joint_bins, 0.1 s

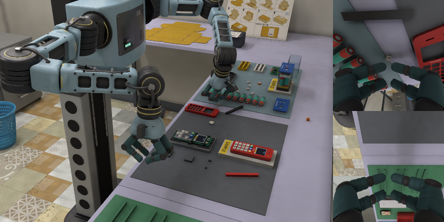R joints 78 91 -84 120 81 -88 29, 372 -418 927, 0 -12 -99, 100 0 0, 7, tips 19 -12 110, 19 12 109, -19 12 109, -19 -12 109. L joints 89 46 -114 109 -95 81 -55, 382 216 822, -18 20 -96, -50 -86 -8, 7, tips 19 12 109, 19 -12 109, -19 -12 109, -19 12 109. Torso joints 690. Base. Camera 713 -1099 1492, -34 81 -48, 92 39 0

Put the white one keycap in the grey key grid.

128 128 128 128 128 128 128 18 128 128 128 128 128 128 128 128 128 128 128 128 126 127 126 128 123 126 124 17 128 128 128 128 128 128 128 128 128 128 128 128 128 128 128 128
